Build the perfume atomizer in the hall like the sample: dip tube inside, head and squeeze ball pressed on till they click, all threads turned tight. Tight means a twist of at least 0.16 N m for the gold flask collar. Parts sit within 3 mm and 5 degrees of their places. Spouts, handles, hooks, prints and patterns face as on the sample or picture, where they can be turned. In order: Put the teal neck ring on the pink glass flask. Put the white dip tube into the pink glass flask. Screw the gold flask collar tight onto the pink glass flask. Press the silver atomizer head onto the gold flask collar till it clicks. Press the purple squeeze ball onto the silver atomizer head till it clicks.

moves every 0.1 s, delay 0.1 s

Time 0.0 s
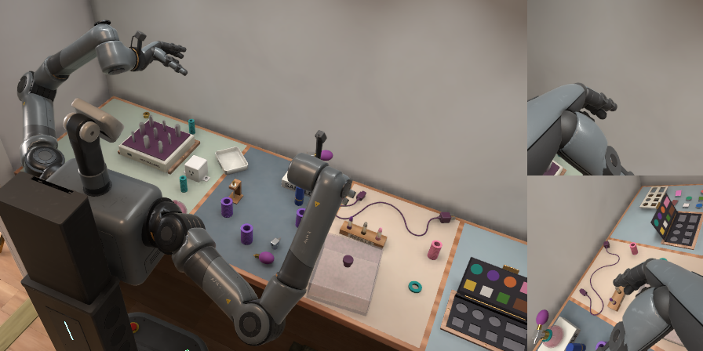C543 R551725494487562577590541483096t517487622i529606624m506607625r482607621e508749406 L450696585587547514518496402096t517513622i529394624m506393625r482393621e341718578

hold
R500498500 L500498500
R500493500e500493500 L500493500e500493500
R500487500e500486500 L500487500e500486500
R499481500e500481500 L500481500e500481500
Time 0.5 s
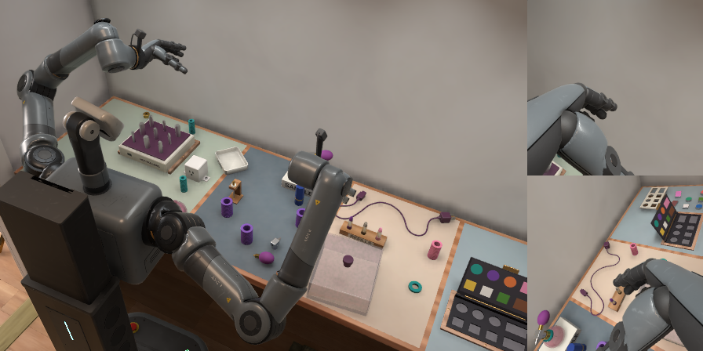C543 R551723494486562577590541483096t517487622i529606624m506607625r482607621e508748406 L450694585587547514518496402096t517513622i529394624m506393625r482393621e341717578

R499476500e502478501 L499476500e501478500
R500473500e502476502 L499473500e502477500
R500476500e501477500 L500477500e501478500
R500479500e500480500 L500480500e500479500
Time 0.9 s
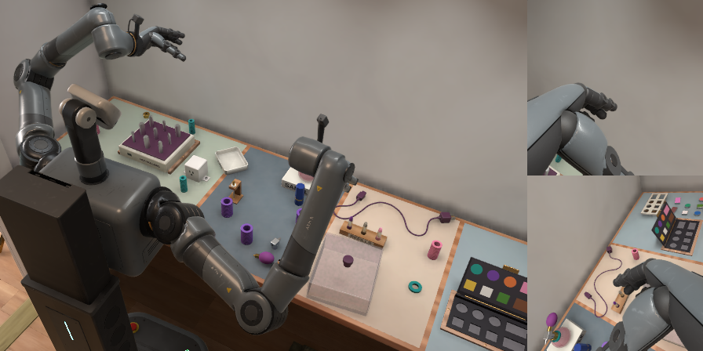C543 R551712494487562577590541483096t517487622i529606624m506607625r482607621e509739406 L449684585587547514518496402096t517513622i529394624m506393625r482393621e341708578

R500480500e500480500 L500480500e500479500
R500480500e499479499 L500479499e500479500
R500480499e500480499 L500480499e500480500
R500481499e500481500 L500481500e500481500
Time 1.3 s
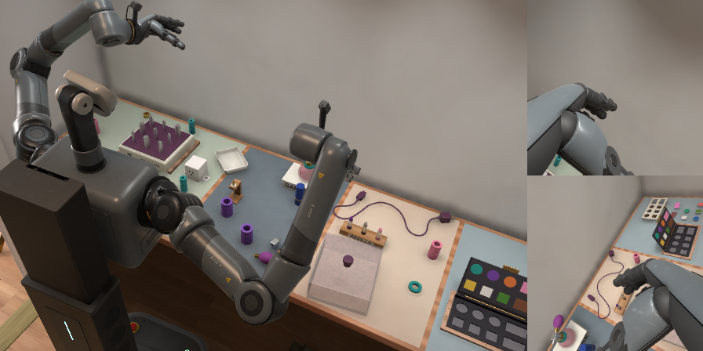C543 R551704494487562577590541483096t517487622i529606624m506607625r482607621e508730406 L450675585587547514518496402096t517513622i529394624m506393625r482393621e341699578

R500481500e500481500 L500481500e500481500
R500481501e500481500 L500482500e500481500
R500481500e500481500 L500481500e499481500
R500482500e499482500 L500482500e499482500
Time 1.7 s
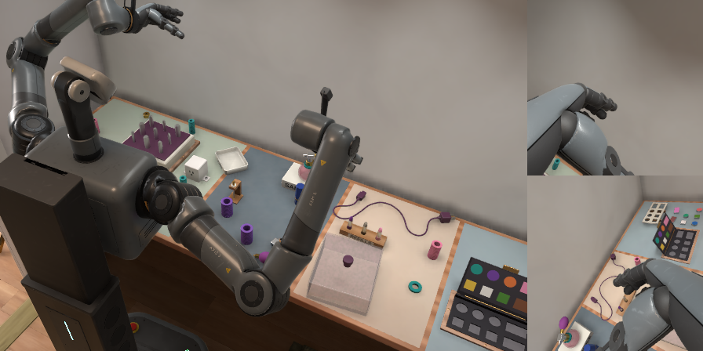C543 R551695494487562577590541483096t517487622i529606624m506607625r482607621e509721406 L450667585587547514518496402096t517513622i529394624m506393625r482393621e342691578

R500481500e500481500 L499481500e500481500
R500483500e499482499 L500483500e499482500
R500488500e497486498 L500488500e498485500
hold
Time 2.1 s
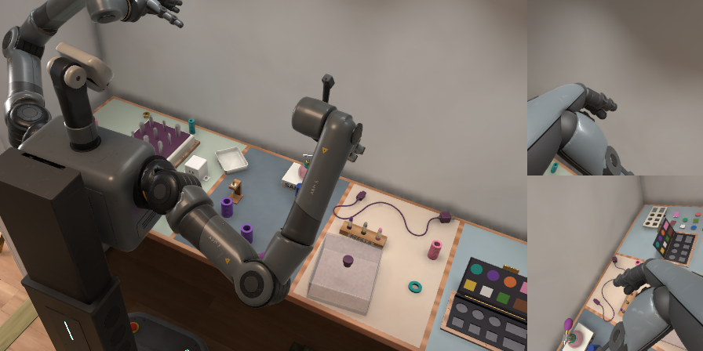C543 R551688494487562577590541483096t517487622i529606624m506607625r482607621e508713406 L450659585587547514518496402096t517513622i529394624m506393625r482393621e341683578

hold
hold
hold
hold
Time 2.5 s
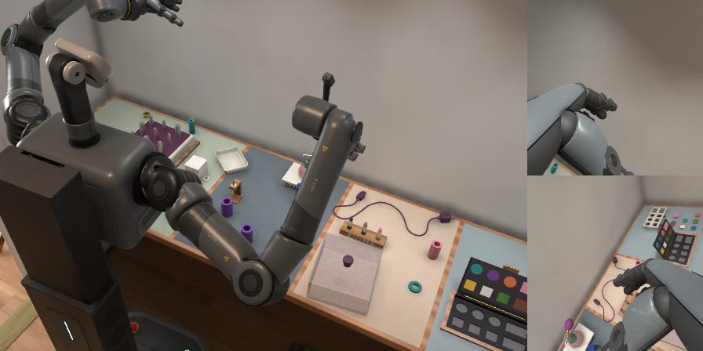C543 R551688494487562577590541483096t517487622i529606624m506607625r482607621e508712406 L450659585587547514518496402096t517513622i529394624m506393625r482393621e341681578

hold
Rm500493500r500499500
Rm500467495r502480501
Rm500445474r504448488
Ri500499500m500449458r505438458
Rm500471461r503458448
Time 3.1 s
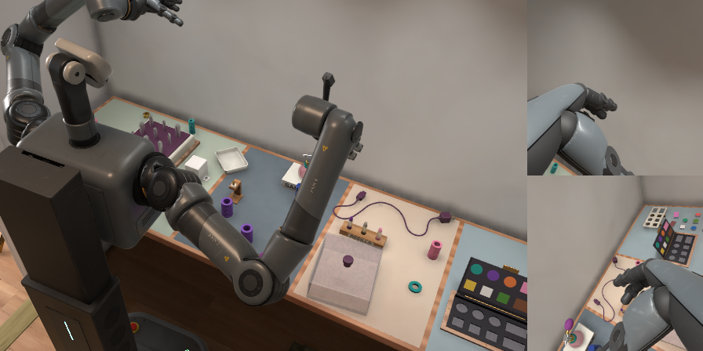C543 R551688494487562577590541483086t517487622i529606624m506573618r484583621e508712406 L450659585587547514518496402096t517513622i529394624m506393625r482393621e341681578

Rr501485460
Rm500497492
Rm500499494r500500495
Rm500500496r500500498
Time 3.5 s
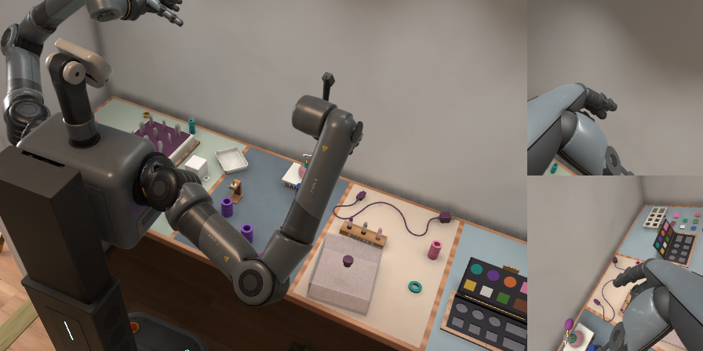C543 R551687494487562577590541483071t517487622i529605624m506544579r487540569e508712406 L450659585587547514518496402096t517513622i529394624m506393625r482393621e341681578

R499499501501500501500
R498498504503500502500
R497497509507501505500e499501499
R495496514511502508500e499499500
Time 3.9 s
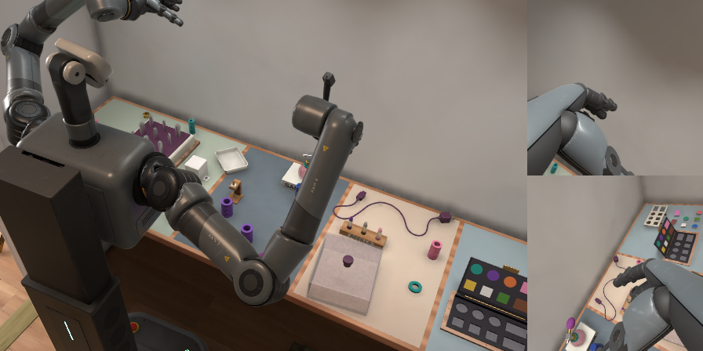C543 R551687494486560578589542484071t517487622i529605624m506544575r487540567e508712406 L450659585587547514518496402096t517513622i529394624m506393625r482393621e341681578

R494494518514503511500e499500499
R493491520518503515500e500500501
R492488522521504520500e499503499
R493484523524505524500e500502501
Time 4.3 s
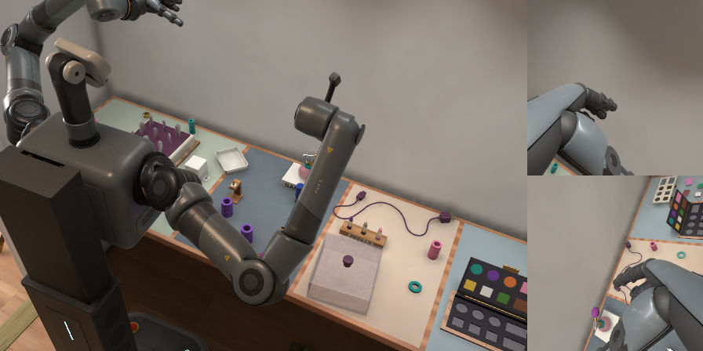C543 R548684502481541589581559491071t517487622i529605624m506544575r487540567e508712406 L450659585587547514518496402096t517513622i529394624m506393625r482393621e341681578

R494482523526506529500e499502500
R496479521527507535500e499502500
R500477519528508542500e498502498
R507476515529509548500e499503500
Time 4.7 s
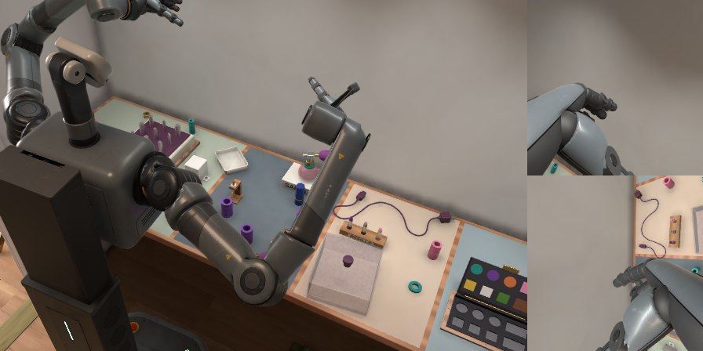C543 R546675512482496598549586512071t517487622i529605624m506544575r487540567e507713406 L450659585587547514518496402096t517513622i529394624m506393625r482393621e341681578

R515478511529509553500e498504499
R523481506529509558500e498504499
R532487501529509563500e497504498
R540495497529509566500e497503498
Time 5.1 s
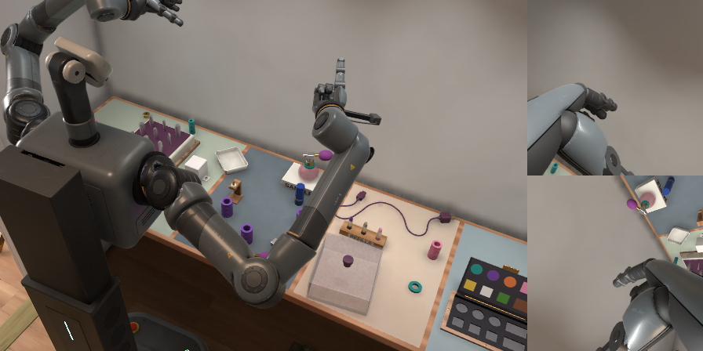C543 R553663517517453587483585549071t517487622i529605624m506544575r487540567e507713405 L450659585587547514518496402096t517513622i529394624m506393625r482393621e341681578

R547505494528509569500e498503499
R552516491528509571500
R554528488528510572500
R554541486529511572500
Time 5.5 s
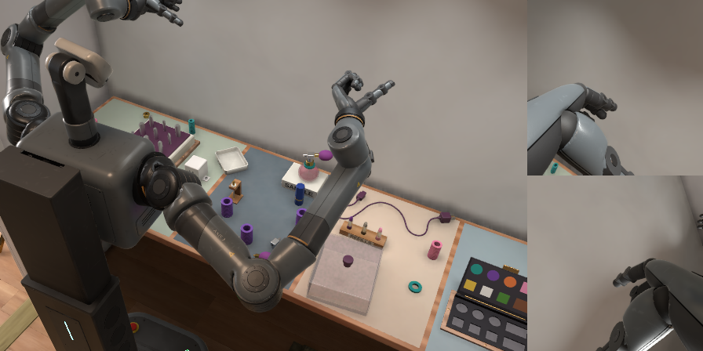C543 R574665514572469562438511578071t517487622i529605624m506544575r487540567e506714405 L449659585587547514518496402096t517513622i529394624m506393625r482393621e341681578

R550552484529512570500
R545561482529514567500
R539568481528516565500
R531572481527518561500e497502498
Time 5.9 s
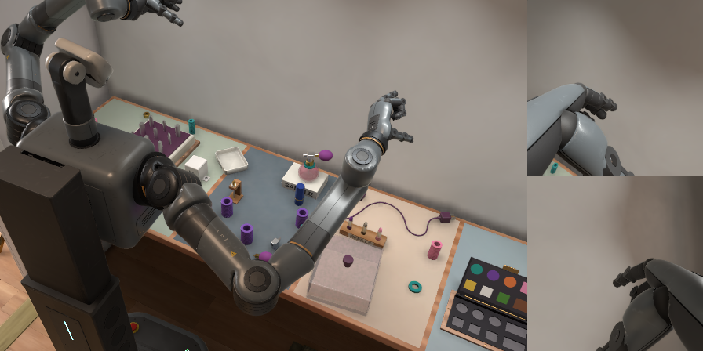C543 R596689507582532547486430570071t517487622i529605624m506544575r487540567e505716404 L450659585587547514518496402096t517513622i529394624m506393625r482393621e341681578

R523574480524520557500e497501498
R515573479522521552500e497502498
R507570480519522547500e498502499
R501565481516522541500e498502499
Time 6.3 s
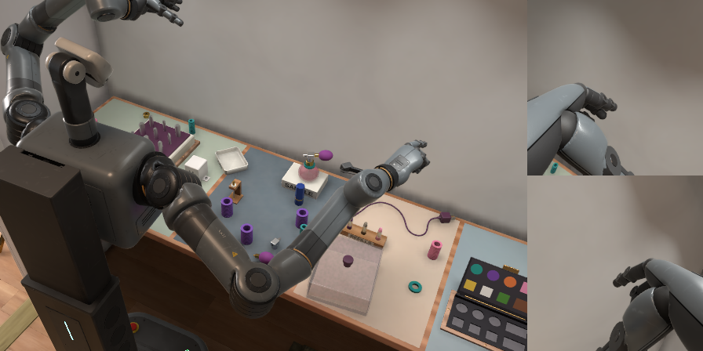C543 R605721499549572549566432534071t517487622i529605624m506544575r487540567e504717404 L450659585587547514518496402096t517513622i529394624m506393625r482393621e341681578

R497558482513521536500e498501499
R494552483510519531500e499500499
R492543485508517525500e499500499
R492534488505514520500e499500499
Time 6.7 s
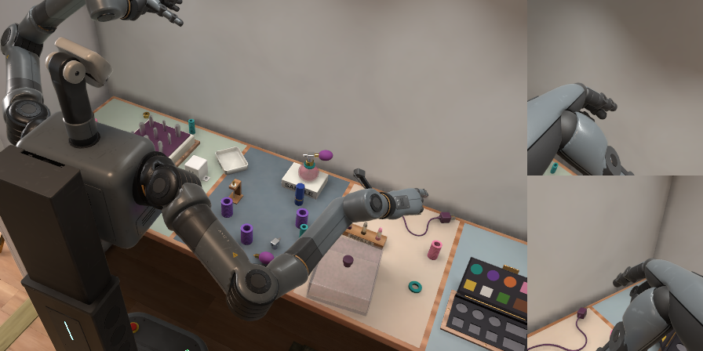C543 R603748491522580555597476497071t517487622i529605624m506544575r487540567e503718403 L450659585587547514518496402096t517513622i529394624m506393625r482393621e341681578

R493524491503510515500e500499500
R495516495502507509500e500499500
R498508497501504504500e500499500
Re501498500
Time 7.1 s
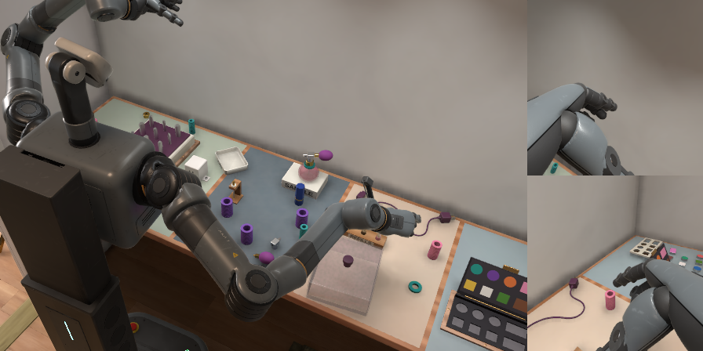C543 R600759487513581558598499480071t517487622i529605624m506544575r487540567e503718403 L450659585587547514518496402096t517513622i529394624m506393625r482393621e341681578

hold
hold
hold
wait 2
Lm500507500r500502500
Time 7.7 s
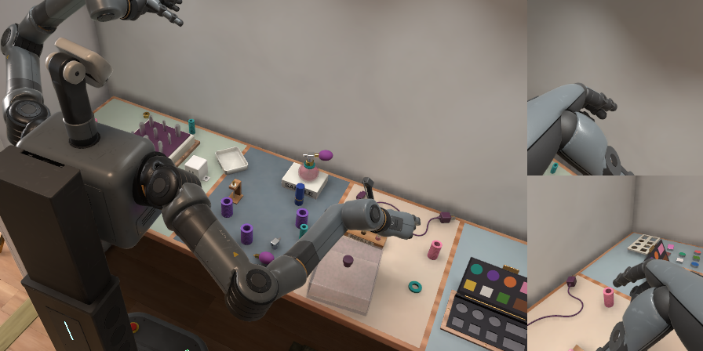C543 R600760487512581558598500479071t517487622i529605624m506544575r487540567e503718403 L450659585587547514518496402096t517513622i529394624m506393625r482393621e341681578

Lm500533495r502520501
Lm500555474r504551488
Li500501500m500551458r505562459
Lm500529461r503543450
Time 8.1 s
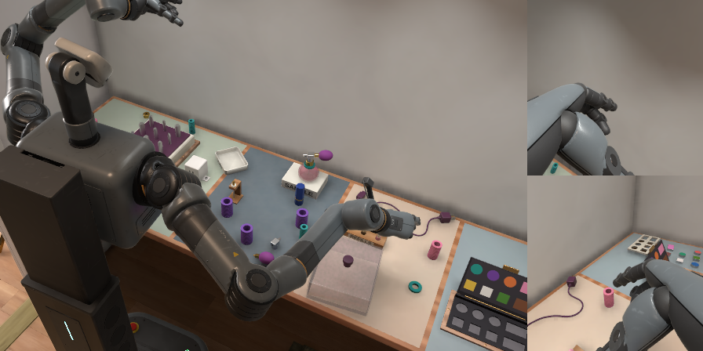C543 R600760487513581558598500479071t517487622i529605624m506544575r487540567e503718403 L450659585587547514518496402079t517513622i529394624m506439610r485431617e341681578

Lr501516463
Lm500503492
Lm500501494r500501494
Lm500500496r500500495
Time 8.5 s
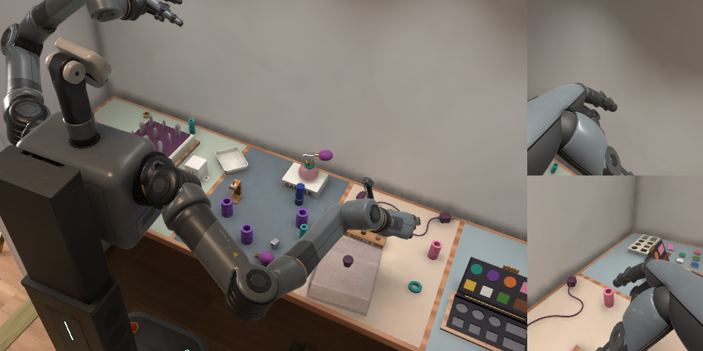C543 R600760487513581558598500479071t517487622i529605624m506544575r487540567e503718403 L450659585587547514518496402070t517513622i529395624m506457579r487460571e341681578

L501500499499501499500
L503502496497502498500r500499498
L506504491495505496500
L510506486491507493500e499506501
